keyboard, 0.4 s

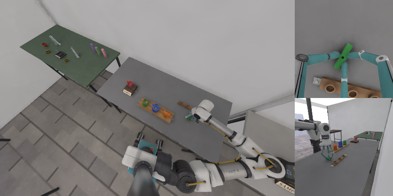R 394 925 229, 0 100 0, -73 0 69, 18, tips 0 -18 199, 12 8 198, -11 8 198. Base. Camera 942, -1 91 42, 100 1 0

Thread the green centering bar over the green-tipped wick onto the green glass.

> a2 r12 w1 e1 x16 middle 1 -1 1
